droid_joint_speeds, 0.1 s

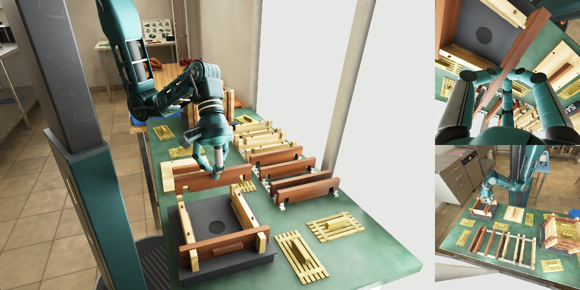R joints 78 3 122 -24 -92 -151, 106 -344 159, -2 0 -100, 43 90 -1, 8, tips 0 -20 152, 7 4 149, -7 4 149. Torso joints 811. Base. Camera -263 -769 562, 58 64 -50, 73 -68 -2

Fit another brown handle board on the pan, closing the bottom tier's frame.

[0.07, -0.06, -0.02, 0.04, 0.10, -0.02, 1.00, 0.000, 0.000, 0.000, 0.000, 0.000, 0.000, 0.000, 0.000, 0.000, 0.000, 0.000, 0.000, 0.00]
